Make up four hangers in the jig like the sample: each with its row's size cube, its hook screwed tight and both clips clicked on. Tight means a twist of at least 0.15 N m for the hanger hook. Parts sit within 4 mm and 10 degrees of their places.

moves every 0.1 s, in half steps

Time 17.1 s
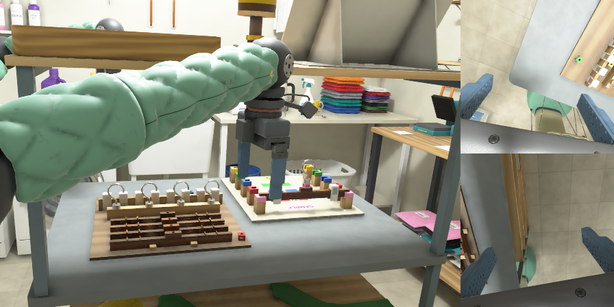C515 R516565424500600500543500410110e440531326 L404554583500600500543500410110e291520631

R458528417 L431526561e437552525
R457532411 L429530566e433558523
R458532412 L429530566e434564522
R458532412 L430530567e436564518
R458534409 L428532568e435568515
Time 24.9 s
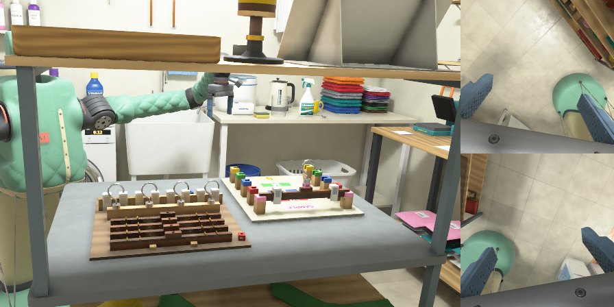C515 R293590458500600500433500426110e188585505 L494577683500600500433500426110e456574791

B512541479
B513545477
B514550475
B515554474
B516556472
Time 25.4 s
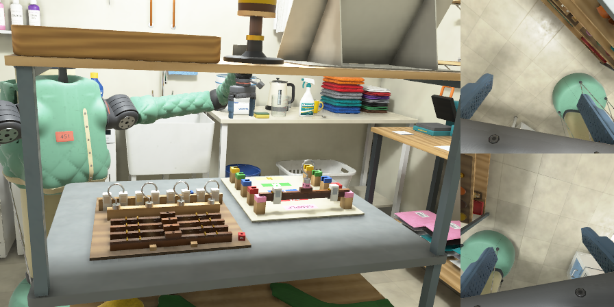C515 R298590473500600500427500432110e197585529 L518577679500600500427500432110e489574790

B518560470
B519564468
B520566467
B520566467
B519567467
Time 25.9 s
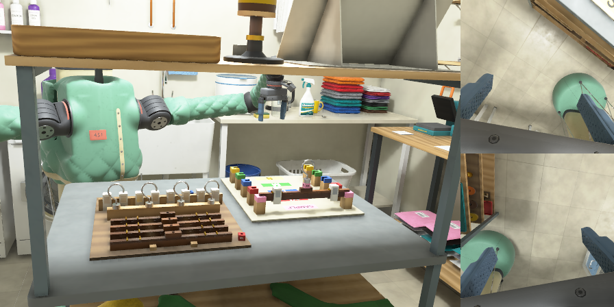C515 R306590493500600500419500441110e213585562 L550577671500600500419500441110e535574784

B520568466
B521570465
B520569465
B520567466
B520566467
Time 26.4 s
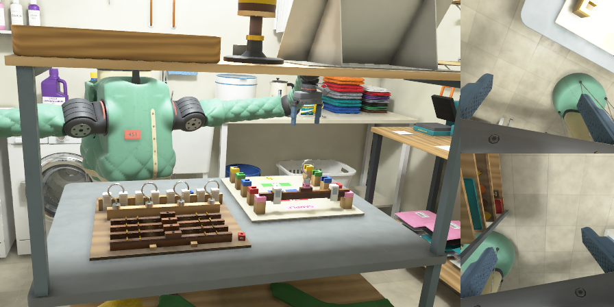C515 R318589514500600500412500453110e234585594 L583577658500600500412500453110e583574772

B519565467
B518561469
B517559471
B517557472
B515552474
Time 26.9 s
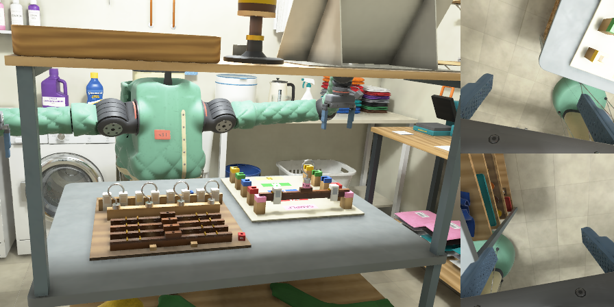C515 R329590529500600500407500462110e257586620 L608577644500600500407500462110e624574756

B514549475
B512543478
B511539481
B510534483
B508529485
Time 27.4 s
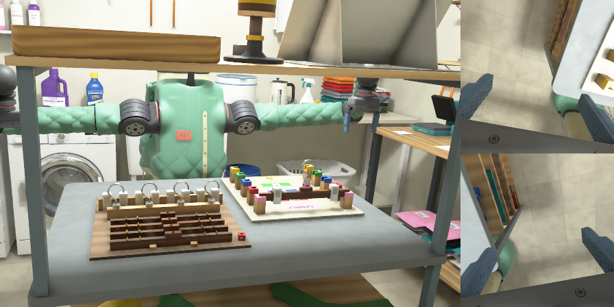C515 R340589542500600500404500471110e274586636 L628577631500600500404500471110e651574742

B506524488
B505518492
B504511494
B502506497
hold
